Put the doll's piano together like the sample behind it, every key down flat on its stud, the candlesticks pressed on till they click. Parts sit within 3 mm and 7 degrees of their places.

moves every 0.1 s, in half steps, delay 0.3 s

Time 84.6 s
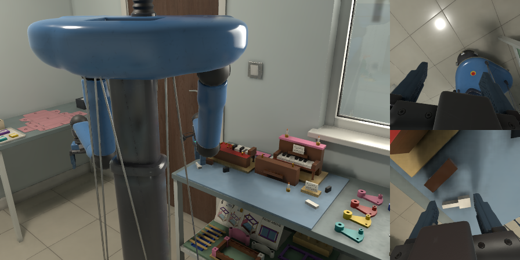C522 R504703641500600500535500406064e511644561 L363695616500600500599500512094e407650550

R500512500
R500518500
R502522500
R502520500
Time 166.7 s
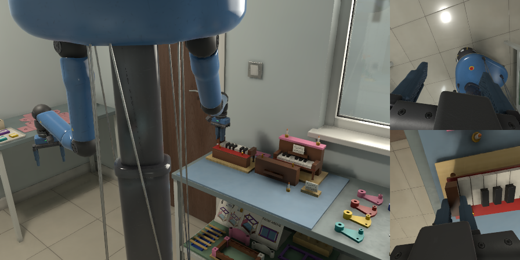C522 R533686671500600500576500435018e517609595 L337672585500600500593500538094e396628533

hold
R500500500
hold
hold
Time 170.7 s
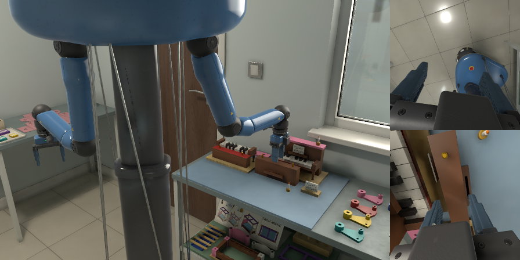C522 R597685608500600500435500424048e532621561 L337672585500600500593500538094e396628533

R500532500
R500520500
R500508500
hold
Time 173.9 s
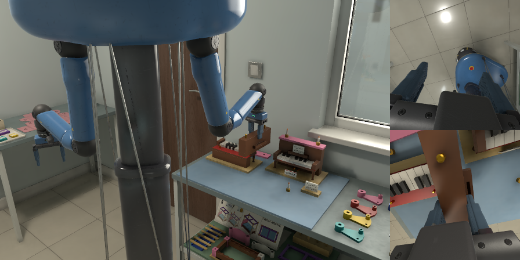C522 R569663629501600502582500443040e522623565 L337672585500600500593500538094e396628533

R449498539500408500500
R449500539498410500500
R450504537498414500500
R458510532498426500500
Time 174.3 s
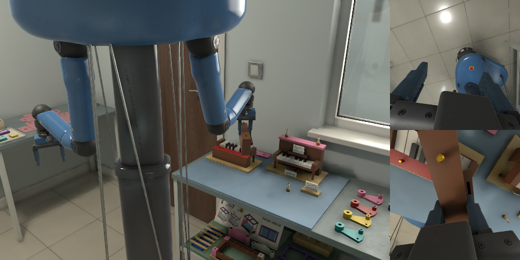C522 R558663638500600501599500511040e520622569 L337672585500600500593500538094e396628533

R467516525500442500500
R478518515500460500500
R487518508500476502500
R495512505502490502500
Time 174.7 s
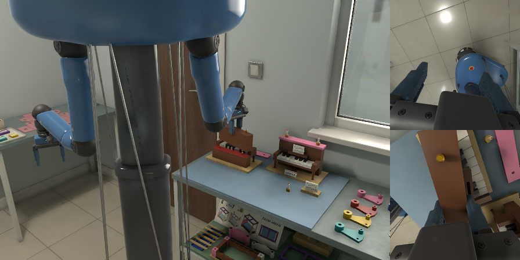C522 R548665646500600499576500565040e518621573 L337672585500600500593500538094e396628533

R498506502
R500502500500500498500
hold
R500500498500500500500
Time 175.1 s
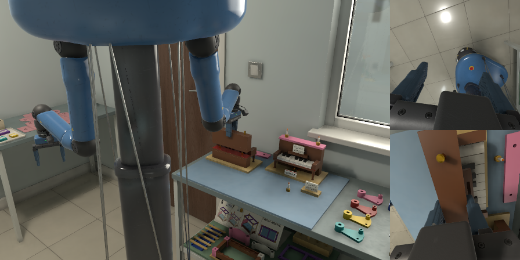C522 R545669648499600500564500577040e517621573 L337672585500600500593500538094e396628533

hold
hold
R500498500
hold
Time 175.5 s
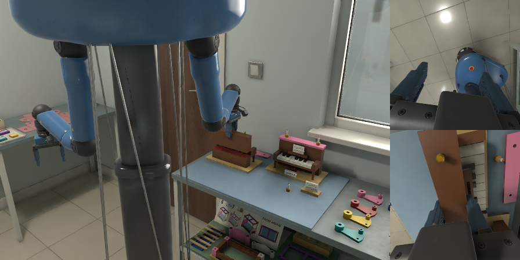C522 R545669647500600500564500577040e517621573 L337672585500600500593500538094e396628533

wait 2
R500498498
R500504498
R500510498
R500514498
R500514500
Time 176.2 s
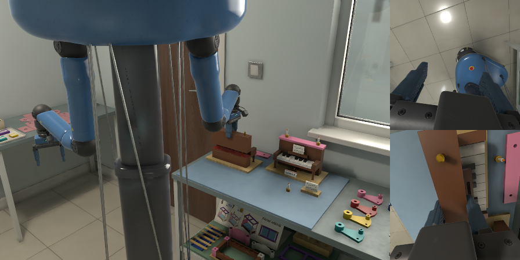C522 R545670647500600500564500577040e517621573 L337672585500600500593500538094e396628533

R500514502
R500514500
R500512498
R500508500
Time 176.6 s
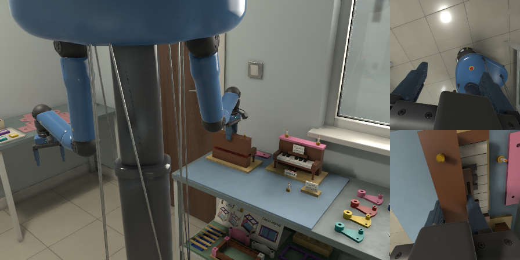C522 R545673647500600500564500577040e517621573 L337672585500600500593500538094e396628533

R500506500
R500504500
hold
hold
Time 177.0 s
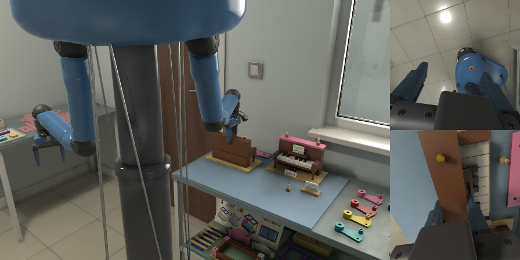C522 R545676647500600500564500577040e517621573 L337672585500600500593500538094e396628533

R500500500500500500510
R500500498500502500507
hold
R500500500500500500500
hold
R500500500
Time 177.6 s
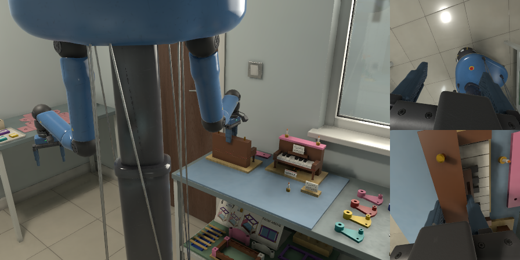C522 R545676647500600500565500576046e517621573 L337672585500600500593500538094e396628533

R500498500
R500482500
R500464498
R507450491500504500500
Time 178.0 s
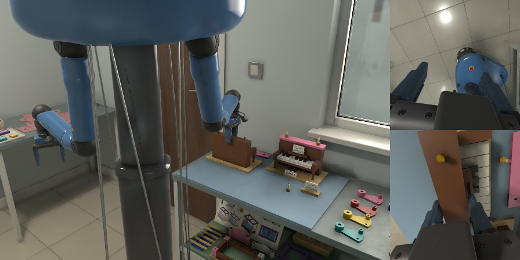C522 R545676647500600500565500576047e517621573 L337672585500600500593500538094e396628533

R518444484500510500500
R536462467500520500500
R556486448500530500517
R577498429500542500500
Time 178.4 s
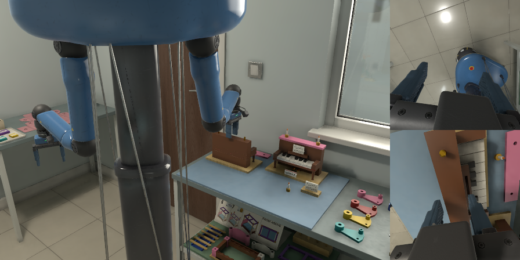C522 R547666646500600500567500574047e518621573 L337672585500600500593500538094e396628533

R594498415502550500500
R601500406502554498500
R602500404500556498500
R604500402500558500500
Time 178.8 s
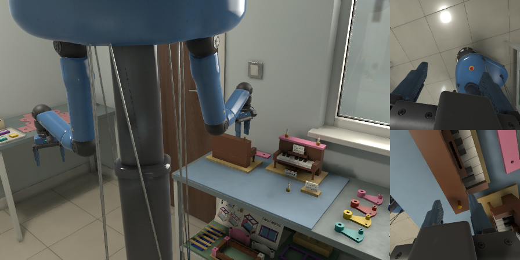C522 R563664631500600501586499551051e521623565 L337672585500600500593500538094e396628533

R604500402498558500500
R606500401496558501500
R606500403496558501500
R606500403498556500500
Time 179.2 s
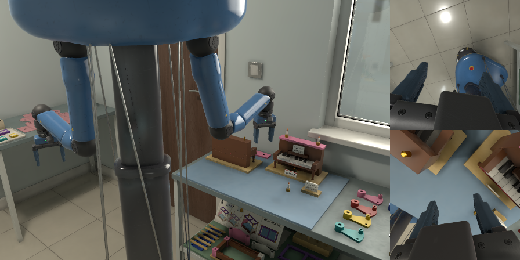C522 R585664609500600502600500510064e526624558 L337672585500600500593500538094e396628533

R604502404500556500500
R599512406500554500500
R591528413498550498500
R578556431498542498500
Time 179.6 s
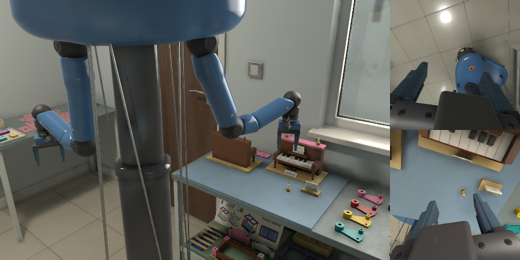C522 R611665585499600501592501462064e537621555 L337672585500600500593500538094e396628533

R558582450500532498500
R534594469500518498500
R516590486498508498500
R506572497
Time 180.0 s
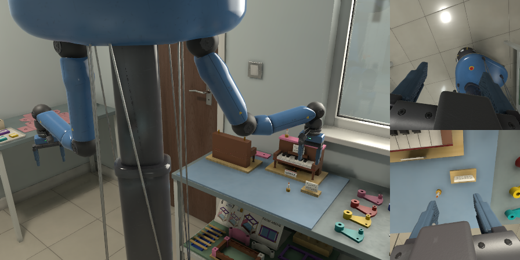C522 R624676572499600501579501439064e547617552 L337672584500600500593500538094e396628533

R502546502500500498500
R500524502
hold
hold
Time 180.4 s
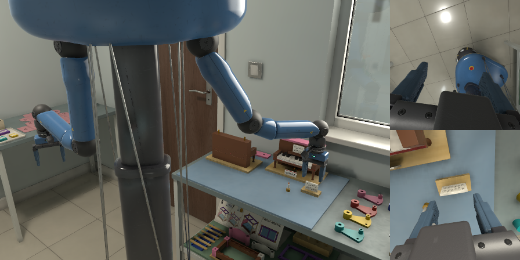C522 R627692570500600500577500436064e551614552 L337672585500600500593500538094e396628533

hold
R498506500
R498516500
R498528500
R500534502
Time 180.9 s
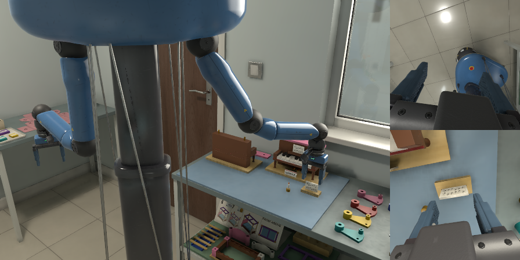C522 R627693570500600500577500436064e551614552 L337672585500600500593500538094e396628533

R500530502
R500520500
hold
hold
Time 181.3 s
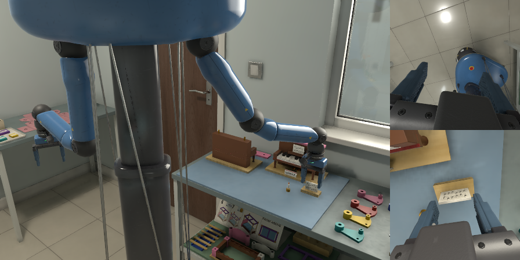C522 R626699570500600500577500436064e554613553 L337672585500600500593500538094e396628533

R500500500500500500484
hold
hold
hold
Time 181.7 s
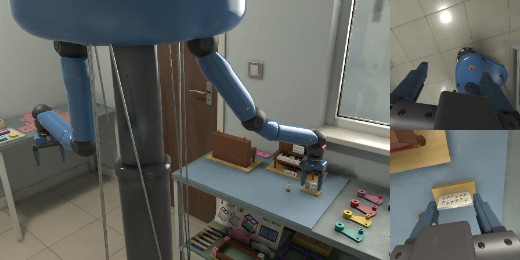C522 R626701570500600500577500436064e554612553 L337672585500600500593500538094e396628533

hold
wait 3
R500490500
R500478500
R498460500
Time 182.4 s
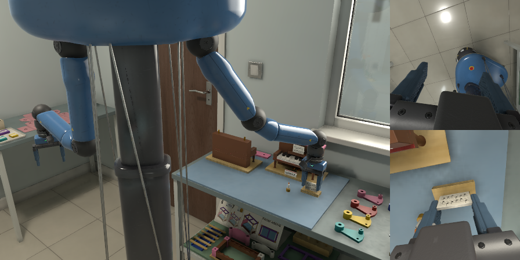C522 R626701570500600500577500436055e554612553 L337672585500600500593500538094e396628533

R494448503500496500500
R486442514500484500500
R475440527500470500500
R459442544500452502500
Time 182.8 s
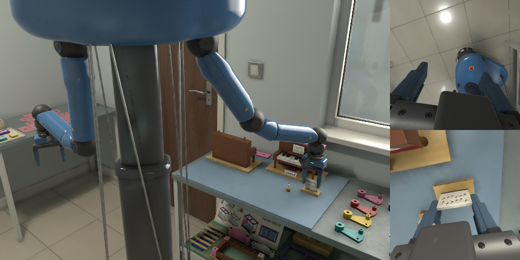C522 R626695571500600500577500436055e550615552 L337672585500600500593500538094e396628533

R445442560500436502500
R435442573500422500500
R426442582500412500500
R420440585500406502500
